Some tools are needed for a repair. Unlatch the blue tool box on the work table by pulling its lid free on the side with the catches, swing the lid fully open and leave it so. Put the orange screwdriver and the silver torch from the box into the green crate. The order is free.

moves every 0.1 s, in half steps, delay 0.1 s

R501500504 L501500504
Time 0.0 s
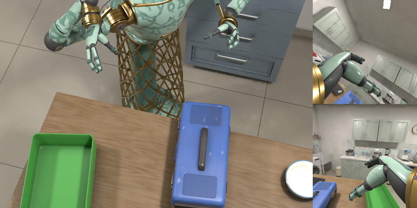C560 R467812467553565446454470417081t513490603i518589604m503590605e419833503 L554826497430483430431541560081t513510603i518411604m503411605e598817574

R501504504 L501506504
R501518504e500518500 L501520504e500520498
R501536504e500536500 L501536504e500536498
R501546504e500546500 L501544504e499544496
R501548504e500548500 L500548502e501546494
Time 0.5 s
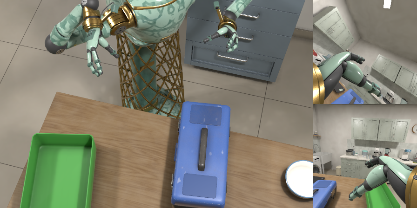C560 R466821467554565446453470417081t513490603i518589604m503590605e418840503 L554835497430484430431541560081t513510603i518411604m503411605e598823573

R501544504e500544500 L500546502e501546496
R503534504e502534498 L501536504e498538502
R503518504e504520497 L501518506e497524507
hold
L501500504
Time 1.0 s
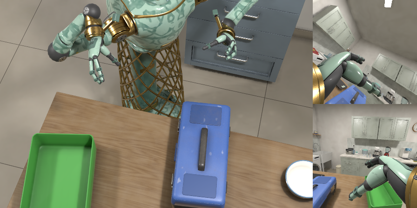C560 R467827467554565446454470417081t513490603i518589604m503590605e419848503 L554841497430483430431541560081t513510603i518411604m503411605e598832574

hold
hold
Rt502500500i500501499m500503499
Rt500511501i501509496m500515496
Rt499512501i502509496m500517494
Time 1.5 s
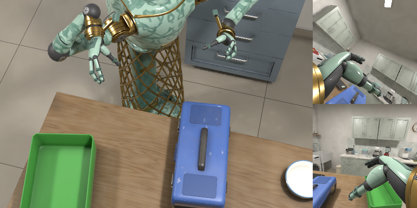C560 R467827467554565446454470417081t513495604i518594602m503599603e419848503 L554841497430484430431541560081t513510603i518411604m503411605e598831573

Rt499513501i503510495m500517493
Ri502508495m500516491
Rt500504500i501509494m500512493
Ri501510493m500509495
Ri501511492m500506497
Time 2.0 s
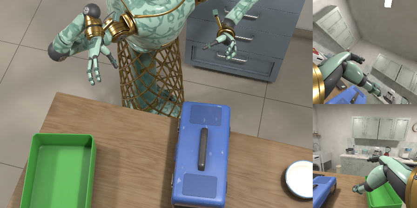C560 R467827467554565446454470417081t513505605i521606595m503618593e419848503 L554841497430484430431541560081t513510603i518411604m503411605e598831573

Ri501510491m500505497
Ri501508492m501505496
Ri501505495m501505496
Ri501505494m500505496
Rt502500500i501505494m500504497
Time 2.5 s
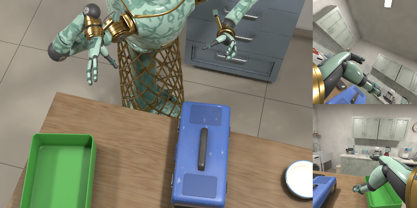C560 R467827467554565446454470417081t512505605i522617585m504627587e419848503 L554841497430484430431541560081t513510603i518411604m503411605e598831573

Rt503500500i500504494
hold
R501500506t502500500i500504495
R501500508t502500500
Rt502500500m500500499
hold
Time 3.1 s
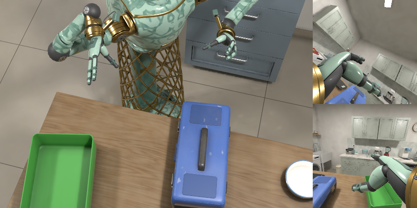C560 R467827468553565446454470417081t516505605i522621581m504629586e419848503 L554841497430484430431541560081t513510603i518411604m503411605e598831573

Rt501499500m500500499
Rt501498500
Rt500497500 Lt504498501i500498499
Rt499496500 Lt528480501i501489495m500493499
Rt499496500m500500501 Lt548454491i502481490m500482495
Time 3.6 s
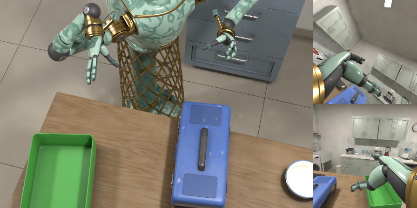C560 R467827468554565446454470417081t517502605i522621581m504629585e419848503 L554841497430484430431541560081t521506605i518409604m503409605e598831573

Rt498497500i500501499 Lt544432474i504472480m500473490
Rt497499500 Lt514425461m500474487
Rt497500500 Lt489444468m500479486
Rt497500500 Lm500489491
Rt497499500i500499501 Li501497496m500494494
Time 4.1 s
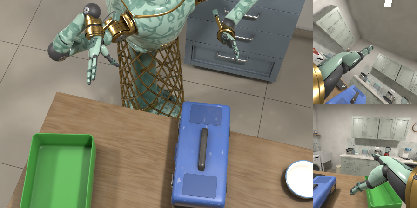C560 R467827468554565446454470417081t513499605i522622580m504629586e419848503 L554841497430484430431541560028t555418566i522383586m503374589e598831573

Rt498498500 Lt492495498
R504504499t499497500i500499501 L502504502500502500500i501497497
R512510490500498500500t500498500 L506510499504504501500
R526524473502494500500t501500500 L511518492508506501500
R541538457504492499500t500502500 L516528485510510500500t500499499i500498497
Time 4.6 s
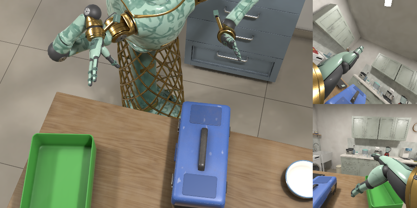C560 R469829465554565447455470416081t511496605i522621581m504629586e419849503 L554843496429485431432539562025t547413564i523381583m503371586e599832574

R550550449506492497500t500502500 L521540478515514504500i500498497
R556558448504490497500t500501500 L526550473519518503500
R557564452504488497500t500499500 L528554471523520502500t501500500
R556570460506488497500 L527556469523520502500
R556576468506490497500 L527558469523520502500
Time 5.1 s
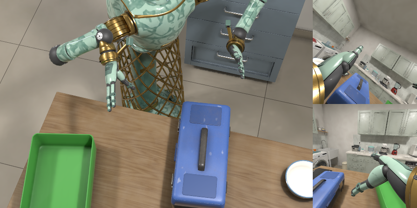C560 R483844451560567456462475411081t512498605i522621581m504629586e420852501 L560856488419494442443526578024t548413563i522381583m503371586e600836571

R557580476504490499500 L527558469525520502500t498499500
R556582483504488499500t500501500 L527556469523518504500t497499500
R555584491506488497500 L527556469523518504500
R553586501506490497500e522496472 L527558469523520502500t499500500
R550586510504490497500e525500469 L525556469523520502500t501500500
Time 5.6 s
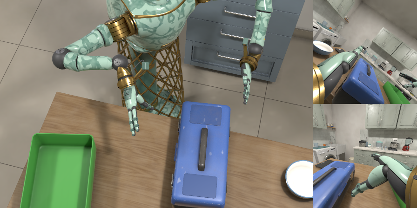C560 R499867445565568466471480406081t512498605i522621581m504629586e424851495 L568873479409502459459505591024t545412563i522381583m503371586e597841558

R546586521504488497500t500499500e533506468 L524552472525520504500
R542586532506488499500 L520546476525520504500
R538584534506488499500 L513536482523520502500
R534580531508486497500t500501500 L508526488521518503500
R526566522508484497500t500501500 L505518495517514503500
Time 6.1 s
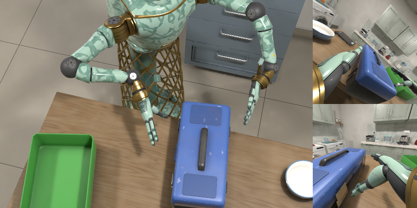C560 R511892452569568477482486403081t512497605i522621581m504629586e432854488 L573886472402507480479483596024t547413563i522381583m503371586e590851543

R514548510506486499500 L502510500511508502500
R507528505504492499500 L501504504506504501500
R503510504502496500500t500499500 L499500506
hold
hold
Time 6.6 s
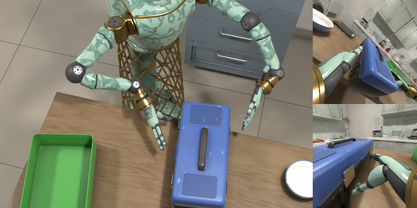C560 R515901454572568486490490401081t512497605i522621581m504629586e434855487 L574888472401506487485475596024t547413563i522381583m503371586e588854541

Rt500501500
Rt500501500
hold
R500498502 L497498509
Rt500499500 L496498511
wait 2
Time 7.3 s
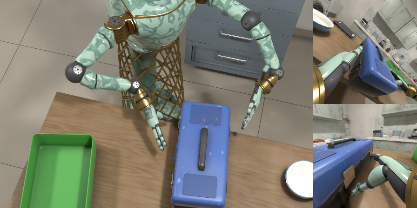C560 R515901454572568486490490401081t512497605i522621581m504629586e434855487 L573888472401506486485475596024t547413563i522381583m503371586e589853541

R502502502 L499500504
R511514494504500499500t500501500 L488512500500502500500
R520528487510500498500 L475522496500504500500
R526532486510500498500 L468524493500504500500
R531528489508502499500 L467522495500504502500
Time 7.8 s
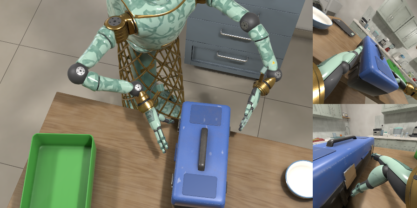C560 R518905451573568489490495401081t512498605i522621581m504629586e439856483 L570891471401506488487475596024t547413563i522381583m503371586e587857539

R532520495506504499500t500499500 L464514500500506502500
R532510499504504499500 L463508506498508502500
R530504499500504500500t500496499 L461502511498508502500
R531502501 L462500512500506502500i500499499
R525502502498502500500t503499500 L467500510i500504504m500504505
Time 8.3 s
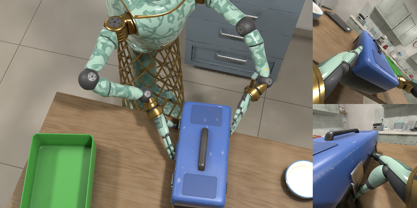C560 R525909449572568490487499401081t502494603i521621581m504629586e447856479 L562894470400505492491475596029t547413563i523376577m503366578e585856537

R519504503498502500500t504500501i504498502 Li499505506m500508511
Rt504500501i508497503 Lm500510514
Rt504501501i512495504 Li499507509m500512515
R512502502496500501500i512493507 L483500505i499509511m500510513
R517498503488500500500t504502501i511491509 L477500506i499509511m500511514
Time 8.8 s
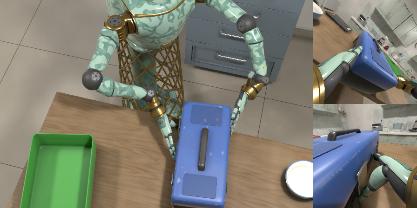C560 R526909449572568488485499401081t496493601i520623578m504629586e449857479 L561895470401506490489475596031t547413563i523374574m504364576e585855537

R521494507478500502500t503502502i511489511 L473500509i498510512
R522492509470498503500 Lm499512514
R520492511466494504500 Li497511513m499513515
R519492515464492506500 Li497512514m498514517
R519490517461490507500t514501504i513501499 Li497513514m498515518
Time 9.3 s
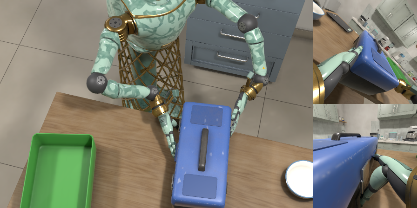C560 R527909449570566473483480404081t491490599i514619582m503629586e453860478 L560895470401507488487475596030t547413563i524375575m505365576e586854538

R519484519459490507500t511499503i513502498 L474496512i497513515m498516518
R519484519461492507500t509500502i513504496 Li496513515m498516518
R519486515472494505500t508503503i513505496 Li496514515m498517518
Rt511505505i513502496m503500500 Li497513513m499517517
Rt509506505i513500498m501499500 Li497514514m499518518
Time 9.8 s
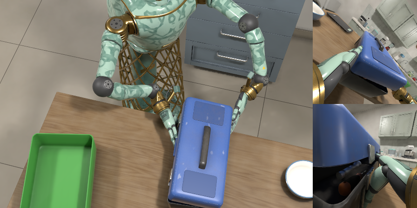C560 R529907451568562461488457411081t484488595i522623579m504629586e456863477 L561895470401506489487475596027t546412562i523377578m503368582e586854538

R504496501494500499500 Lm499519518
L472498513m499520518
Li497514514
R504494499499500496500 L475498510m499520517
R489474498508492501500 L491498508501516504500i498514513
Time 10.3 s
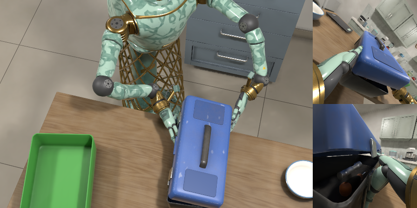C560 R529907451568562462490456411081t484487594i531622579m504628586e455862477 L561895470401506489488475596025t547413562i522379581m503371585e585854538

R473452496517480507500 L507496507m500519516
R469448499518468511500e420452530 L520490509502510502500m501516512
R472458505514462512500t514500505i487498505m499501500 L524486512502502500500
R483472507507474505500t510496502i487496506 L516488512i501494495
Rt510495501i487495506 L506494509498500500500i502489490m501489492
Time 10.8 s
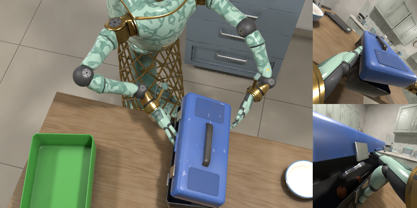C560 R522897452569572490518469406081t499490601i522619584m504630585e437852485 L566893470400506493492475596009t547413563i520391592m503391602e585858537

R502500502500498500500t511496501i489497502 Li502489490m500484488
Rt510498501i494502497
Rt506499500i503508491 Li501497497m500492492
Ri513508491 Lm500494494
Ri513507491
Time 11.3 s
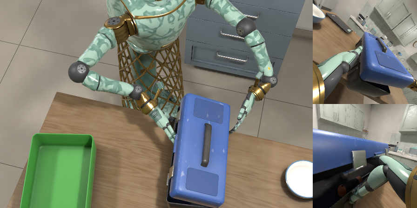C560 R522898452569572491519470407081t511486601i517621581m503629585e437852485 L566893470400506493492475597024t547413563i523379581m503373588e585859537

Ri513505491
Ri513502494
Ri510500499
Ri503495507 Lm500500499
R501498504i494497506
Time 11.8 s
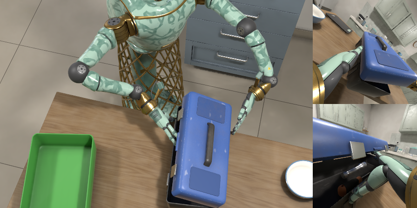C560 R522898452569572491519470406081t511486601i531623578m503629586e437852485 L566893470400506493492475597025t547413563i523379581m503371586e585859537

Ri487496507 Lm501500500
Ri487495506 Lm501500500
Ri487496504 Lm500500501
Ri493499499
Ri503505494
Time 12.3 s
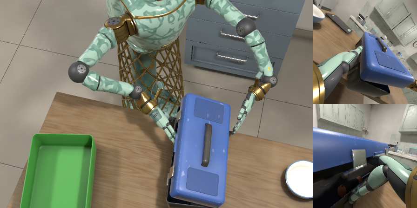C560 R522898452569572490519470407081t511487601i513615587m503629586e437852484 L566893470400506493492475597025t547413563i523379581m504371585e585859537

Ri513505495
R499490506500498510500i513506492 L508490509500498500500
R494468513497494531500i513506491 L527470514500494500500
R492450513489488546500i514506489 L539444518500494500500
R496442503483476543500i511503495 L538418520
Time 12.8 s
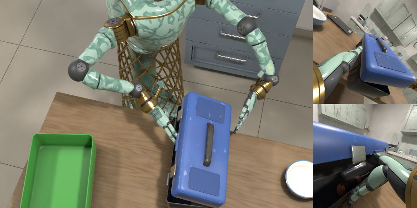C560 R521894453557581492526472408081t511487601i525622578m503629586e439842486 L570889470401506490489475596025t546413563i523379581m504371586e587854540

R505442491483470533500i504497504 L526408524500498498500
R508450487486474523500i494497506 L499420531500494498500
R508460487487478516500i487497506 L478434538500488498500
R508468488488480516500i487496506 L473440543499488496500e501420553
R514466486487478518500i487496505 L460440537500492498500e494434550
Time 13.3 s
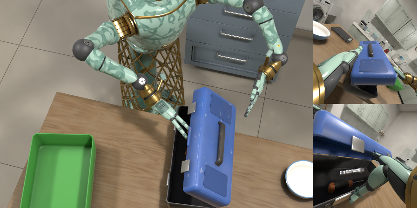C560 R522881449535593490556471423081t511487601i520619583m503629586e447823492 L571866478402508482481475595025t547413563i523379581m504371586e589830551

R527458477484472523500i491498501 L441440524
R536452472482468525500i499502497 L448454515
R540454473482468525500i507505495m501504495 L479478508
R541464481484472523500i509505495m502505493 L512496500
R536476484487476518500i507505494m502505493 L534504498
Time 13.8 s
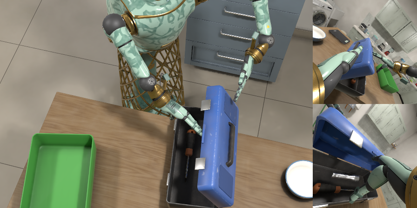C560 R529870442518597484579476444081t511487601i517618584m503630585e478810503 L563856481402508481479475595025t547413563i523379581m504371586e585821557

R521484490490484512500m501504494 L542510497
R504492497495492507500m499501499 L544514497m500502502
R490502502497494505500i501503496m499499501 L542516497
R484510503495492505500m499498503 L536518498m500502502
R486518500493488509500m500497504 L528518499i500499499m500501500
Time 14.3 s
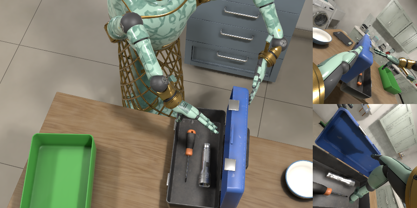C560 R532868439511597478588481457081t511487601i522620582m504631583e481811503 L577860480402508481480475595025t547413563i523379581m504371586e589829553

R488528498490482516500 L524518498m500500499
R491536497487478518500m500498502 L522518498
R499542496487476518500m499500500 L518516499m500501501
R505544495487476518500m499500500 L512514500i500501500m500500501
R513546494489478518500 L510514500
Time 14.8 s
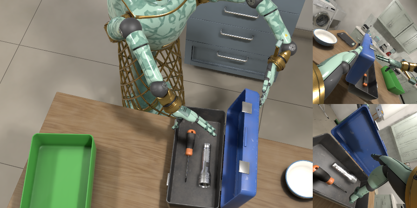C560 R532878437500595468597493477081t511487601i522621581m503629585e483815498 L584865479402508481480475595025t547413563i523378580m503372586e591836550

R515538495490484516500m500499500 L518506509
R512526498493490509500 L528494522
R506514501497494505500 L525488526i500499498
L509492517
hold
